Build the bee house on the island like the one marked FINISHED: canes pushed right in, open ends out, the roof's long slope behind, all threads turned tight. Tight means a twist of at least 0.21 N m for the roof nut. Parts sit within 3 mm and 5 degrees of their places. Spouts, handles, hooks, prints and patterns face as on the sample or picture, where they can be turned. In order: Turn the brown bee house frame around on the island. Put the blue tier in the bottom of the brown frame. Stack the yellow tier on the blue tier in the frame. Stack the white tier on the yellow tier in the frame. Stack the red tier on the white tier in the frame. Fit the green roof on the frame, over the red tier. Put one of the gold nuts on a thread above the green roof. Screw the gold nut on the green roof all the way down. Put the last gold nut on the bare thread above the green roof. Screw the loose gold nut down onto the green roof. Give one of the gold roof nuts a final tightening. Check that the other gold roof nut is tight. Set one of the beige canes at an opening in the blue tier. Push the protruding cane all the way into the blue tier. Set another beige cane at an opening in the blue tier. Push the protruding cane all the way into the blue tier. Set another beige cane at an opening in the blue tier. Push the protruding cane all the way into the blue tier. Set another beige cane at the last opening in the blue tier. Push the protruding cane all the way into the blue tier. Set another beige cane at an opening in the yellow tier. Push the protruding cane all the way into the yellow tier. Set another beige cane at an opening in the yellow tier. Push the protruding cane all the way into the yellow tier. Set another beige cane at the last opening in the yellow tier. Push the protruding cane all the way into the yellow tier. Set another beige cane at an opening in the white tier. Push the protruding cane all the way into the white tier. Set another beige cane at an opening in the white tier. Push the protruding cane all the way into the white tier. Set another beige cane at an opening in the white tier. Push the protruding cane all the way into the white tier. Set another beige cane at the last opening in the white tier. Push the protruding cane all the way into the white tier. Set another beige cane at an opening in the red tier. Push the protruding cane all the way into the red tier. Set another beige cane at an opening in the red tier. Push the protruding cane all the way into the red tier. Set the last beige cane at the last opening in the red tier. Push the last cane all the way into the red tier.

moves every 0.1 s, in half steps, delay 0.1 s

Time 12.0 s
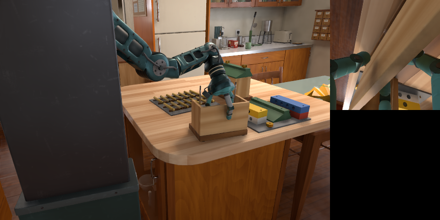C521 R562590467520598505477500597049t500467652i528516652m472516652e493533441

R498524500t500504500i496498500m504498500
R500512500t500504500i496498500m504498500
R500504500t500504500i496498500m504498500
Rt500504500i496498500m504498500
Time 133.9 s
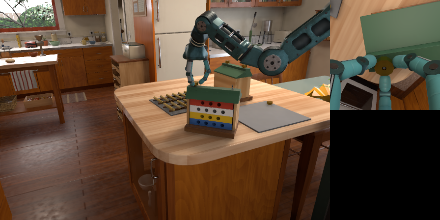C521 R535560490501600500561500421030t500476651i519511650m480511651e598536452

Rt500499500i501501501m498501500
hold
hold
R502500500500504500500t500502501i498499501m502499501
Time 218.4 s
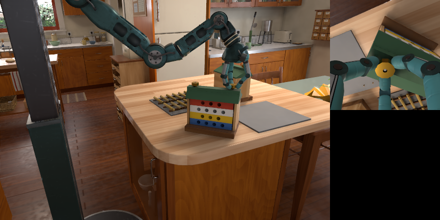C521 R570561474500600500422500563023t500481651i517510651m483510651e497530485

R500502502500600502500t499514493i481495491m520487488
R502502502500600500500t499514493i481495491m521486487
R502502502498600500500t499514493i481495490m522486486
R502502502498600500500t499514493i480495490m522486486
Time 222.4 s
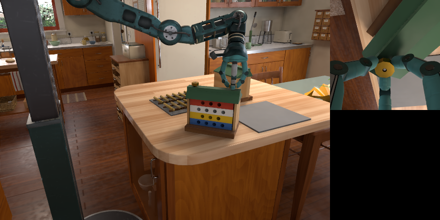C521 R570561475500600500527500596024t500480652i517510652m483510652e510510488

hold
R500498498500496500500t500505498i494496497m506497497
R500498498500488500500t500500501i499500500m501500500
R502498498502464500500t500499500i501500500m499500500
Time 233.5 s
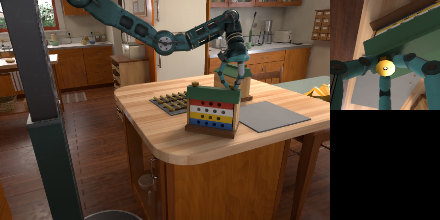C521 R571561475499600500463499593029t500478652i520512652m480511652e501525487

R500500498500400498500i501501500
R500502498500400500500
R500500498500408500500t500499500m499501500
R500500498500442500500t500499500
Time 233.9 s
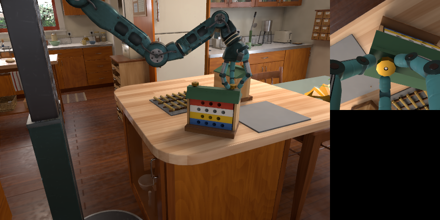C521 R571561474499600500410500544033t500475652i522513652m479512652e495532482

Rt500499500i501500500
Rt500499500
R498500502502500500500
hold
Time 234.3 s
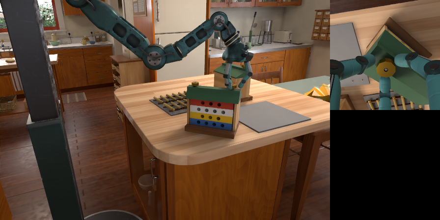C521 R571560474500600500404500528035t500474652i522513652m478513652e495532481

R500500500500500500500
Rt500502500i498499500m501499500
R500502500500504500500t500505500i496498500m503498500
R500502500500508500500
R500502500500510500500t500504500i496498500m503498500
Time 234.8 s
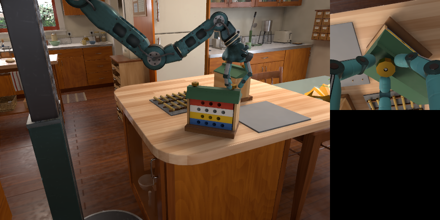C521 R571561474500600500404500529031t500477652i520512652m479512652e495532481

R500500500500516500500t500502499i497498499m502499499
R498500502500548500500t500508496i489493494m511494495
R500500502500582502500t500512494i484491491m515491492
R502500502500598500500t500511495i485492492
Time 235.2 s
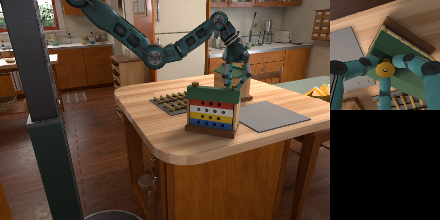C521 R570561474500600501416499554025t500480651i518510651m482511651e497530484

R502498502498602500500t500514494i481489490m519489490
R502498502498604500500t500517492i478487487m522487487
R502498500498604500500t500518491i476486485m523487486
R504498500500604500500i477487486m522487487
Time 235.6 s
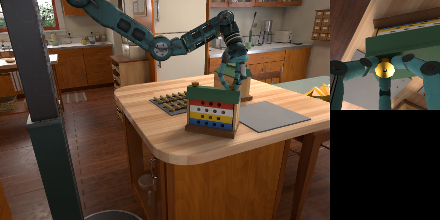C521 R570561474500600501476499597023t500481651i517510651m483510651e504520488

R504498500500596502500t500517491i478487486m521488487
R502496500498560502500t500516492i479487487m520488488
hold
hold
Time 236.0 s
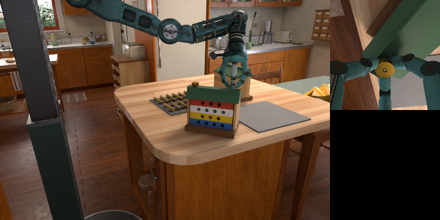C521 R570561474499600500531501595023t500481651i517510651m483510651e510509488

Ri480488488m519489489
Rt500512494i485491491m515491492
R502496498502492498500t500504499i495497498m505497498
R502496500502480498500t500499500i501500500m499500500
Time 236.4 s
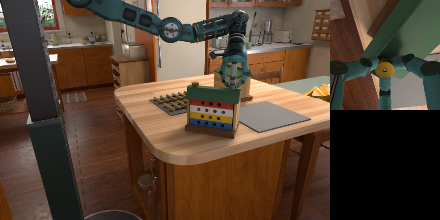C521 R570561474499600500530500595023t500481651i517510651m483510651e510510488

R504496500500448500500t500499500
R502498500500414500500t500498500i501500500m499501500
R500500500500398500500t500499499i501500499m498501500
R498502500500398500500t500499499
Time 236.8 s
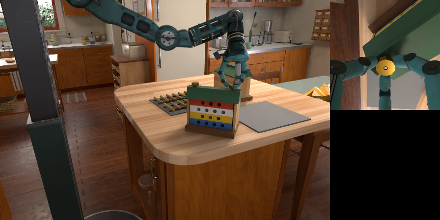C521 R571560474500600500484500599028t500478652i520511652m482511651e503521488

R498502500500398500500
R498502498500398500500
R500500498500398500500
R500500498500406500500t500499500
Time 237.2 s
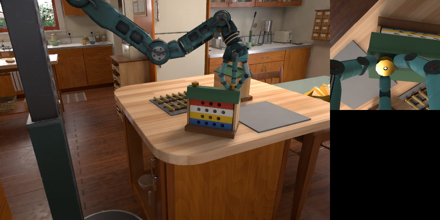C521 R570561475499600500420499560030t500477651i521512651m480511651e496531484

R500500498500442498500t500498501i501501501m498501501
R500500500502478498500
hold
hold
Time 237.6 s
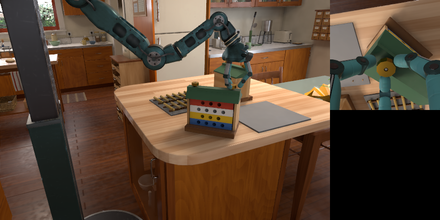C521 R571561474500600500404500527033t500475652i522512652m479512652e495532481

Rt500499500i501500500m499501500
hold
R498500498
R498502498
R498502500
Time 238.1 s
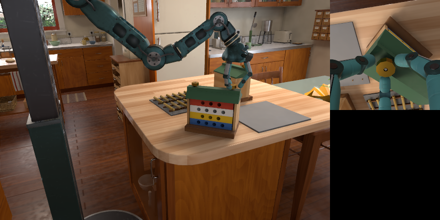C521 R570561474500600501404500527035t500474652i522513652m478513652e494533481

hold
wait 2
R500500500500504502500t500504500i496498500m504498500
R500502500500508502500
R500502500500510500500
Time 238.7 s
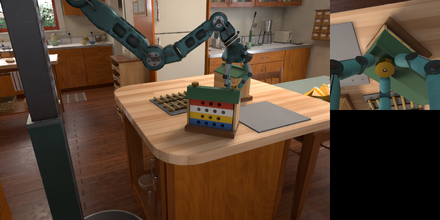C521 R570561474499600501404499529032t500476652i521512652m479512652e495532481

R500500500498516500500t500501500i498499499m502499499
R500500500500546500500t500508496i488493494m512493494
R500500500500580500500t500516492i478488487m522487487
R502500500498598500500t500519491i477486486m525486485
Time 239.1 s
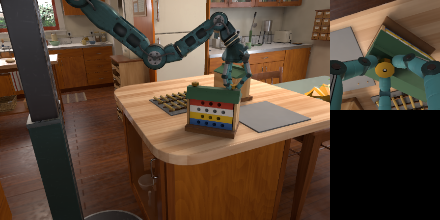C521 R570561474499600501415499553025t500479651i517510651m481511651e496531484

R502498500498600500500t500516492i481489488m522487487
R502498500500600500500t500518491i478487486m524486485
R502498498500600500500t500520489i476486484m525485483
R502498498498600500500t500521489i475485483m526484482
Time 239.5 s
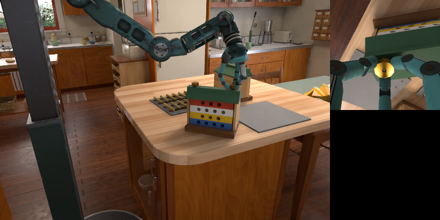C521 R570561475500600501474499597023t500480651i516509651m483510651e504521488

R502498498498594500500
R502496498500560500500
hold
R500496496
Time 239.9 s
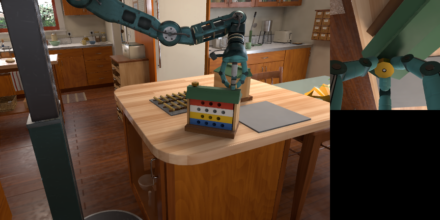C521 R570561475500600500527500596022t500480651i516509650m483510651e509510488

hold
hold
R500496496500492500500t500516492i481489488m520488488
R500496496500478500500t500505498i493496497m507496497
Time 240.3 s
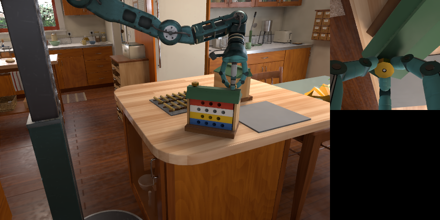C521 R570561475500600500526500597023t500480651i516509650m483510651e509511488

R502496498502448500500t500499500i501500500m499500500
R502496498502416500500t500499500
R500498498502400500500t500498500i501500500m499501500
R498500498500398500500m499501500
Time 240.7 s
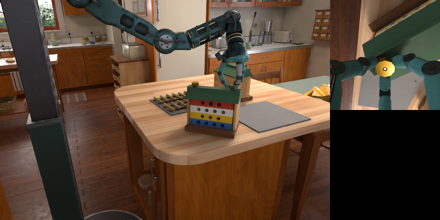C521 R570561474499600501472499596027t500478651i519511652m482511651e503522487

R500500498500400500500
R500502500500400500500i499500499
R500502500500400498500t500501499
R500500498502406498500t500501500
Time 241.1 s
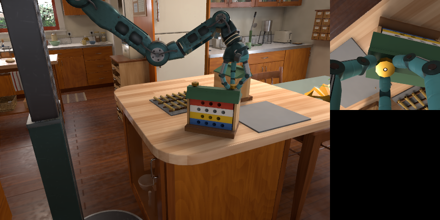C521 R570561475499600500414500551029t500477651i520511651m480511652e496531484

R500498498500442500500
R500500498500480500500
hold
hold
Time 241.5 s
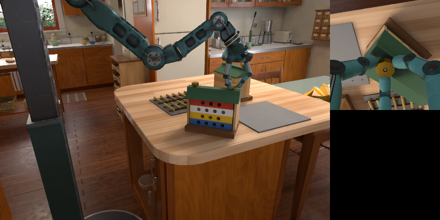C521 R570561474500600500404500527028t500478651i519511651m480512652e494533481

R498502502500504500500t500500501i501501502m498501501
R498502500500508500500t500501500i498499500m504498499
R500502500500510500500t500510496i487493494m514492493
R500502500500516500500t500518491i477487486m524486486
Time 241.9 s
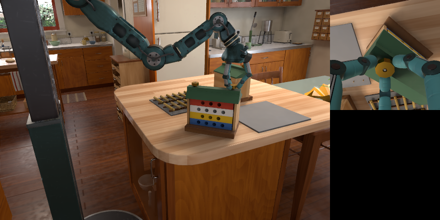C521 R570561474500600500405500532026t500479651i517510651m481511651e494533482

R500500500500546500500t500521489i475486484m526485483
R500498500500580502500t500514493i483490490m519489489
R500498502500598502500t500513494
R502498502498600500500t500514493i482490489m521488488
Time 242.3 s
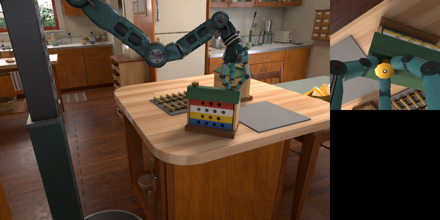C521 R570561474499600501433499574023t500480651i516509650m482510651e498529485

R502498502498600500500t500517492i479488487m524486486
R502498502500600500500t500519490i476486484m526485483
R502498500500600500500t500520489i475486483m527484481
R502498500498594500500
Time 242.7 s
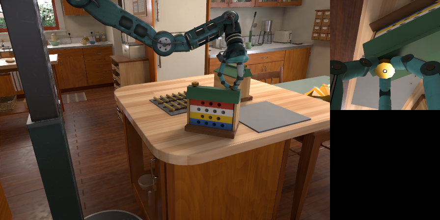C521 R570561474500600501502499600022t500481650i516509650m482510651e506517488

R502498500498558500500
R502498500500522500500
hold
hold
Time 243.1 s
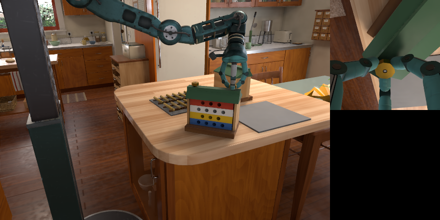C521 R570561474500600500528501596022t500481650i516509650m482510650e509510488

R502496498502490500500t500515492i480489488m521488487
R502496500502478500500t500505498i493496497m508496497
R504496500500448500500t500499500i501500500m499500500
R502496500500416500500t500499500
